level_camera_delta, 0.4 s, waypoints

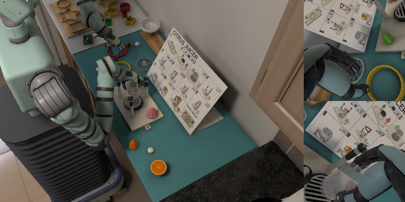R -97 1051 855, 1 100 0, 94 -1 34, 50, tips 12 8 105, 18 70 105, 3 71 105. L -189 1069 1085, 0 100 -1, -98 0 20, 28, tips 13 -19 104, 18 -59 105, 3 -59 105. Base. Camera 1999, -1 81 59, 100 1 0

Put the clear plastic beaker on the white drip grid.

R498540501500500501486t501514498i500491499m500495499 L501500499500500500501t500500500i501500500m500500500 B500500500
